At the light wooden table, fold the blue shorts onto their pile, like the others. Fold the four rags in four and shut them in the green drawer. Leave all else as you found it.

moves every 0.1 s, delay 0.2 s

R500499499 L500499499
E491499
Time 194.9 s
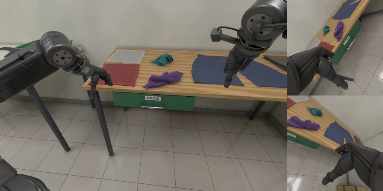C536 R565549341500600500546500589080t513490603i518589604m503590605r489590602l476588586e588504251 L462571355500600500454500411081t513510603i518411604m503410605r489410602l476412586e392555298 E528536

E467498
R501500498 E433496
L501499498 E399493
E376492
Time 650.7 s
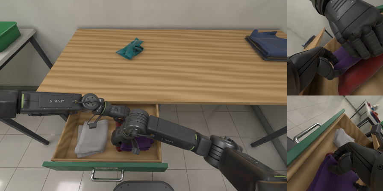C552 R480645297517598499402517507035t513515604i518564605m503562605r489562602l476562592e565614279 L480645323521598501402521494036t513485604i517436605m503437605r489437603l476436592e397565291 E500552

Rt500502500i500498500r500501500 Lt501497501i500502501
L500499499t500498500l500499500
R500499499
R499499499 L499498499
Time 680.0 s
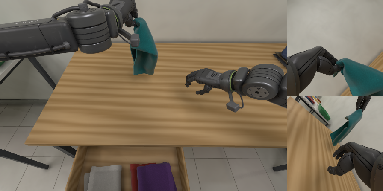C552 R547595333489594532424471558033t513517605i517563606m503562605r490563602l477565592e627555258 L495546361522571567479571433002t515469605i519452607m503457606r489462602l477460592e406538299 E500552

R476497503509501487500 L509499505501496500500
R475496504509501487500 L509499505501496500500
R474496505510501486500 L510500505500496500500
R473496506510501486500 L509499505500496499500
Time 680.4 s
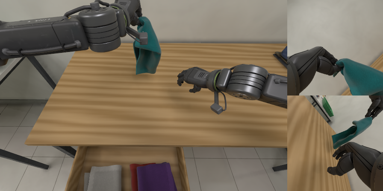C552 R540594334504591542421477556033t513516605i517562605m503562605r490563602l477565592e623556269 L498546363518571568481571432002t515469605i519452607m503457606r489462602l477460592e410537302 E500552

R473496506510501486500 L510499506500496499500
R472496507510501487500 L509499506500496500500e516496507
R472496508511501487500 L510499506501496500500e516496507
R471497510511500487500 L510499505501496500500
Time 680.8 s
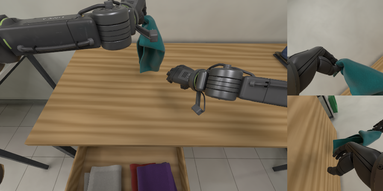C552 R531592337519584552418484555033t513516605i517562605m503562605r490563602l477565592e614558283 L501546365515571569485571431002t514469605i519452607m503457606r489462602l477460592e416537305 E500552

R471497511511499487500 L510499505501496500500
R471497514511499488500e464496532 L510499505500496500500
R472496515511499488500e463487530 L510499505500497500500
R473496517511499489500e465487526 L509499505500497500500
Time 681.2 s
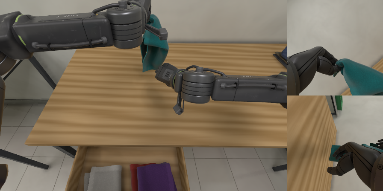C552 R521591342531572562416490553033t513516605i517562605m503562605r490563602l477565592e602558295 L505546367512571570488571430002t514469605i519452607m503456606r489462602l477460592e422536307 E500552

R473496518511499489500e465491523 L508499504501497500500
R474497518510499490500 L508498504501497499500
R476498518509499491500 L508499504501497499500
R478497517508499492500 L507499504500497500500e513497503
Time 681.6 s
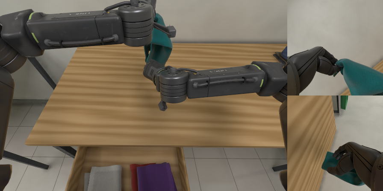C552 R512590349539559571415495552033t513516605i517562605m503562605r490563602l477565592e589555304 L508546370509571570491571430002t514469605i519452607m503456606r489462602l477460592e427536308 E500552

R480497516508499492500 L507499503500497500500e511491501
R482497514507499493500 L506499502e510489500
R484498512506499494500 L505499502e509491500
R490499507 L503499501500499500500
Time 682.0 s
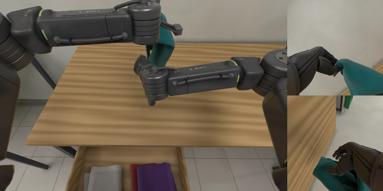C552 R505589355544548576414499551033t513516605i517562605m503562605r490563602l477565592e580554308 L511546371507571570493571430002t514469605i519452607m503456606r489462602l477460592e431533309 E500552

R495499503
hold
R500499499
hold
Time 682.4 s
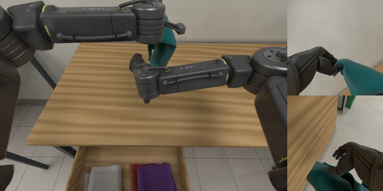C552 R503588358545544578414500550033t513516605i517562605m503562605r490563602l477565592e577554309 L512546372507571570494571429002t514469605i519452607m503456606r489462602l477460592e432532309 E500552

hold
hold
R501500499
hold
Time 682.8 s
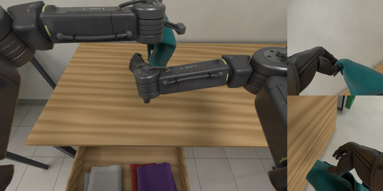C552 R503588358545544578413500550033t513516605i517562605m503562605r490563602l477565592e577554309 L512546372507571570494571429002t514469605i519452607m503456606r489462602l477460592e432532309 E500552

hold
hold
hold
hold
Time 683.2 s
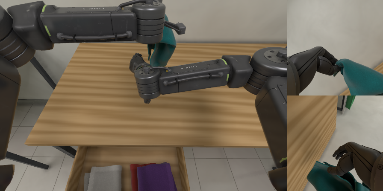C552 R503589358545544578413500550033t513516605i517562605m503562605r490563602l477565592e577554309 L512546372507571570494571429002t514469605i519452607m503456606r489462602l477460592e432532309 E500552

hold
hold
hold
hold
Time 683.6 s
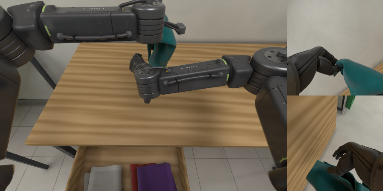C552 R503589358545544578413500550033t513516605i517562605m503562605r490563602l477565592e577554309 L512546372507571570494571429002t514469605i519452607m503456606r489462602l477460592e432532309 E500552

hold
hold
hold
hold
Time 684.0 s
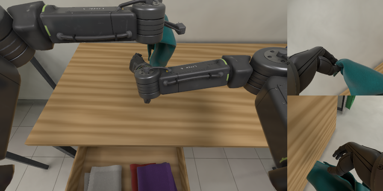C552 R503589358545544578413500550033t513516605i517562605m503562605r490563602l477565592e577554309 L512546372507571570494571429002t514469605i519452607m503456606r489462602l477460592e432532309 E500552

hold
hold
hold
hold
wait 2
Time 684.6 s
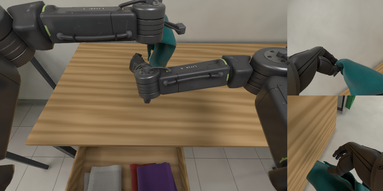C552 R503589358545544578413500550033t513516605i517562605m503562605r490563602l477565592e577554309 L512546372507571570494571429002t514469605i519452607m503456606r489462602l477460592e432532309 E500552

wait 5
R501501503
R502504507
R504506511
R505508513
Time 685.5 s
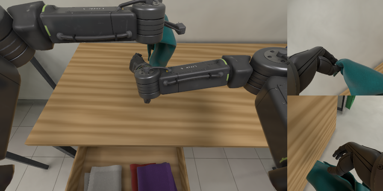C552 R503589358545544578413500550033t513516605i517562605m503562605r490563602l477565592e577554309 L512546372507571570494571429002t514469605i519452607m503456606r489462602l477460592e432532309 E500552

R506508516
R506509517
R508510518
R509510517
